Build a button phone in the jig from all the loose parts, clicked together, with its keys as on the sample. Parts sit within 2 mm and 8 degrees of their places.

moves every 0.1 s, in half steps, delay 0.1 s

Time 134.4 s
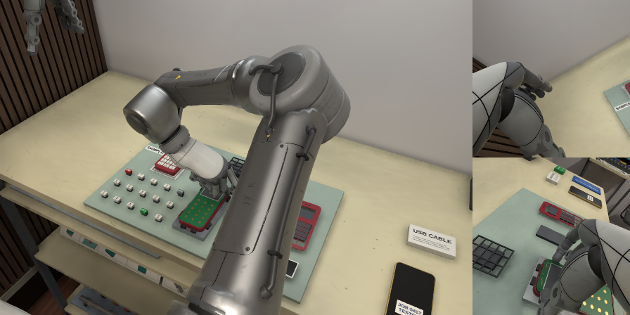C540 R493645398508598520589502454028t515520622i517581623m507548569r489545562e522562353 L414577431500600500472500404104t509510633i525388635m507387635r489387631e336580391

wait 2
Rt500504499m500500501
Rt500502500i500498500m500499505r500499504
R500498498t499498502i499503502m500498508r500499506
Rt499497502i499504503m500499509r500499506
R500496498t499496503i499504503r500499506
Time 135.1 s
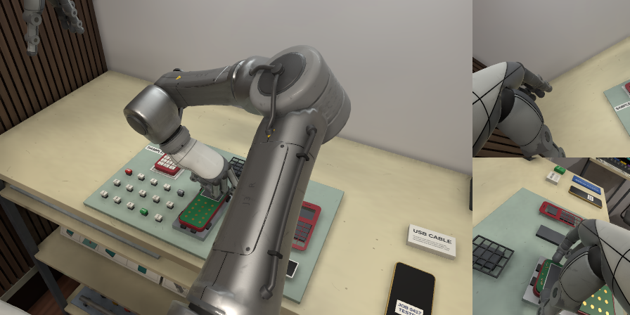C540 R493645398508598520589502454028t515520623i516582624m507546576r489544567e523562353 L414577431500600500472500404104t509510633i525388635m507387635r489387631e336580391

R500496498t499496502i500504502
Ri500504501
hold
R501498496502500498500i500500499
R501498496t500500499
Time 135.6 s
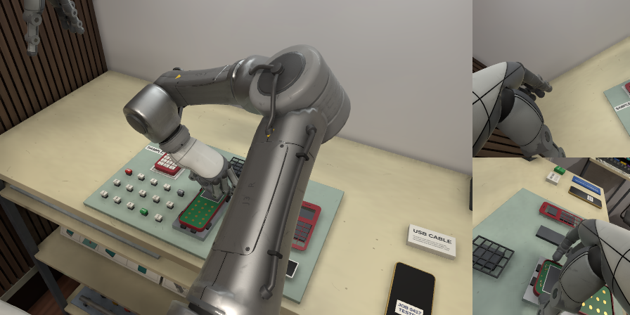C540 R493644398508598520589502454035t514516625i516587627m507547580r489543572e522562353 L414577431500600500472500404104t509510633i525388635m507387635r489387631e336580391

R500498498500500500500
R501496496t501503498i500498499
R500492492t500505500i500494499m500500499r500500499
R497492487498500502500t500501500i500498499m500500501r500500499
R493496484493498503500t500502498i500496498r500501500
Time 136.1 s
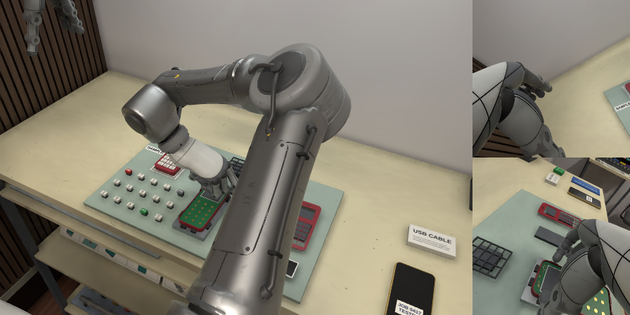C540 R493643397508598520589502454029t514519624i516582625m507547579r489543571e522561353 L414577431500600500472500404104t509510633i525388635m507387635r489387631e336580391

R490500479490498506500t501505498i501495499m500500501r500500501
R489500475486498507500t502509498i501497499
R489500475484498509500t501507500i500496500
R489502475486496509500t500499500i500496500
R489504475486496507500t500501500e502506502
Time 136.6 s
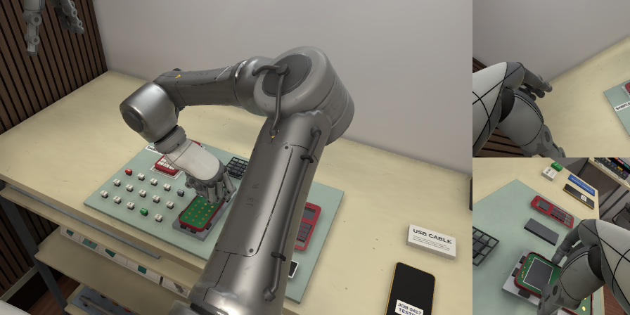C540 R489644391502600509589502455019t516527622i517577623m507547581r489543572e524562353 L414577431500600500472500404104t509510633i525388635m507387635r489387631e336580391

R493502478488498506500t500504499i500496499m500500499r500500499e496498501
R495502485491498504500t501513497i502490496m500500497r500500497e494496501
R498506489t500501500i500499500m500501500r500500499e492496500
R501508494i500502501m500500501r500500501
Ri499505502
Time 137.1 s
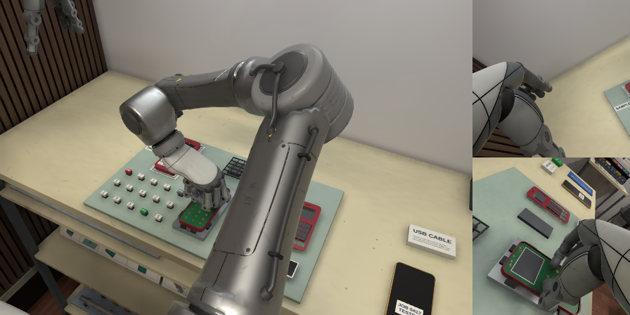C540 R488645387498600501590502457011t517532621i518570622m507547579r489543570e523561352 L414577431500600500472500404104t509510633i525388635m507387635r489387631e336580391

R503502497r500500501
R501502496
R500504498i500502501
R500506498
Ri499502501
R502508498t500499501
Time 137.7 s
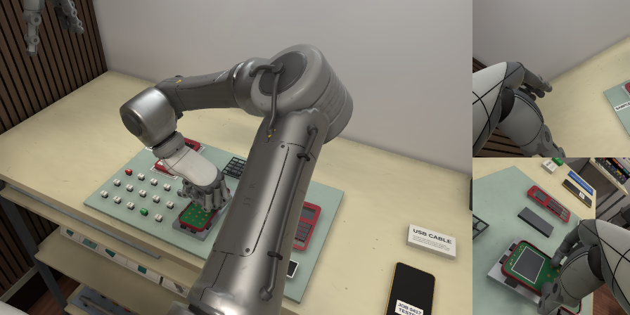C540 R488646387498600501590502457015t516528621i518573623m507547580r489543572e523561353 L414577431500600500472500404104t509510633i525388635m507387635r489387631e336580391

hold
R501508496
Rt499498502
Ri499503502
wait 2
Rt499497502
R503504497
R503494495i499504502
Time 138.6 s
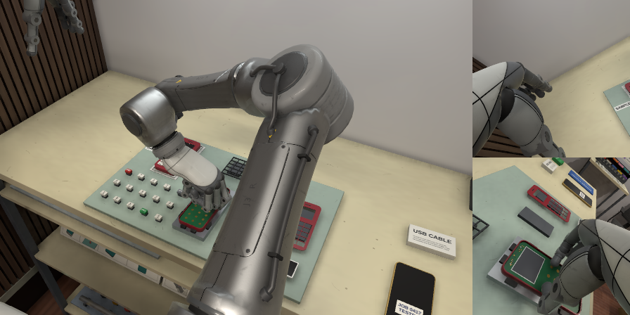C540 R488646387498600501590502457015t516529622i518573623m507547580r489543572e523561352 L414577431500600500472500404104t509510633i525388635m507387635r489387631e336580391

R503486495t499496501
R503478495i499504501
R511480488t500499499i500500499
R525488479502502500500t500501499i500498499e520486484
R538494468504502499500t500501499i500499499
